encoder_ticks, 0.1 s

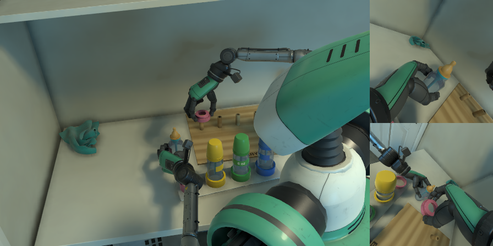R joints 111 64 -104 93 117 -58 -38, 538 -251 184, 1 -1 -100, 52 85 -1, 45, tips 15 15 124, 24 75 125, 6 77 125, -10 43 56, -22 42 51. L joints 36 3 -53 80 -24 -33 129, 591 -163 68, 40 -86 -33, -90 -43 0, 45, tips 15 -17 124, 24 -76 125, 7 -78 125, -10 -43 56, -22 -42 51. Torso joints 255. Base. Camera -126 545 883, 56 -60 -57, -76 -65 -6
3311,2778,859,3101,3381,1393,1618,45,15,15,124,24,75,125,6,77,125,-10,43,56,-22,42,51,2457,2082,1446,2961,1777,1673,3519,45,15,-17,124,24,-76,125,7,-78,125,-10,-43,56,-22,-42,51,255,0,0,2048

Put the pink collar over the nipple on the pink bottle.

3283,2697,895,3012,3442,1337,1502,30,16,33,121,23,65,124,6,66,123,-10,44,56,-22,42,51,2456,2080,1444,2951,1776,1674,3520,30,16,-60,108,22,-52,119,5,-54,117,-10,-44,55,-22,-42,51,255,0,0,2048
